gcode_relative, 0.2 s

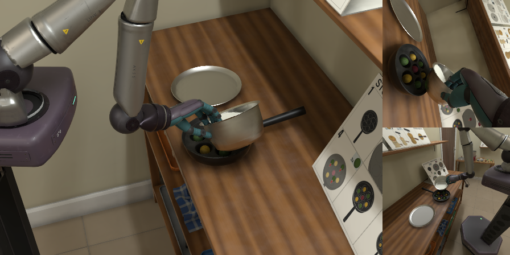R 449 179 130, 65 0 -76, 40 85 35, 0, tips 16 41 123, 22 54 125, 3 54 124, -12 58 122, -27 68 109. Camera 619 -1037 1120, -14 77 -62, 99 12 -7

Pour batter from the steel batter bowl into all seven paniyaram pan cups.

G91 G1 X-0.3 Y-0.5 Z0.8 A-0.6 B-0.5 C-0.2 S0.1
